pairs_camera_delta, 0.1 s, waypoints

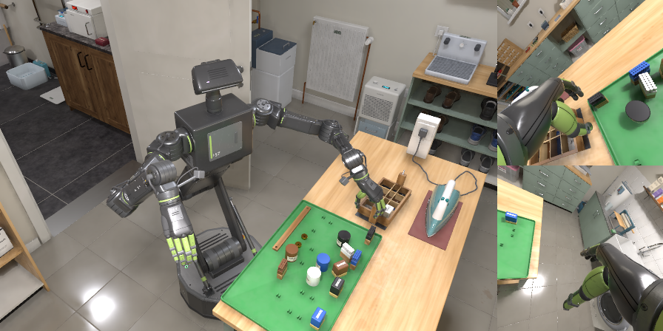R -181 228 1141, 0 77 64, 43 58 -69, 96, tips 15 -12 123, 21 106 124, 4 106 125, -13 107 122, -28 104 102. L 462 174 1534, 0 77 64, -81 -38 45, 59, tips 15 -10 124, 24 -84 125, 6 -84 125, -10 -41 66, -22 -39 59. Base. Camera 1256, 0 -77 -64

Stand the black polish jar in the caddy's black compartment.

R: position x=-1 y=+0 z=+0 rotation rx=+0.0 ry=+0.0 rz=+0.0 thumb thumb_x=+0 thumb_y=+0 thumb_z=+0 | L: position x=-69 y=+55 z=-12 rotation rx=+0.1 ry=+2.5 rz=+1.2 grip=-1 thumb thumb_x=+0 thumb_y=+0 thumb_z=+0 middle middle_x=+0 middle_y=+0 middle_z=+0 ring ring_x=+0 ring_y=+0 ring_z=-1 little little_x=+0 little_y=+0 little_z=+0 | base forward=+0 left=+0 turn_left=+0.0
